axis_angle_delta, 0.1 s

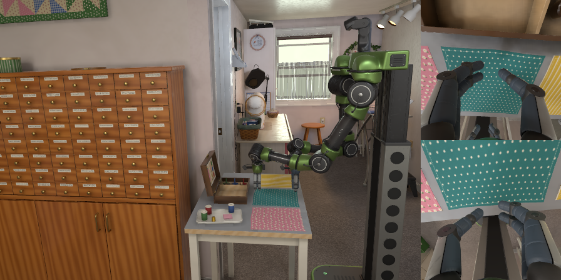R 349 -25 867, 0 0 -100, -3 -100 0, 26, tips 0 -22 146, 12 21 147, -12 21 147. L 559 -34 867, 0 0 -100, -4 -100 0, 25, tips 0 22 145, 12 -21 147, -12 -21 147. Base. Camera 500 1859 1595, 16 -96 -23, -99 -16 -4

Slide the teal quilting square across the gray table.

right position: 0.5 -0.9 -4.0; rotation: 0.11 -0.80 -0.58 0.1; gripper: 2.6; thumb: 0.0 -0.1 0.0; index: 0.0 0.0 0.1; middle: 0.0 0.0 0.1
left position: 0.4 -0.7 -4.0; rotation: -0.38 -0.91 -0.16 0.2; gripper: 2.6; thumb: 0.0 0.0 0.0; index: 0.0 0.0 0.0; middle: 0.0 0.0 0.0
base: 0.0 0.0 0.0
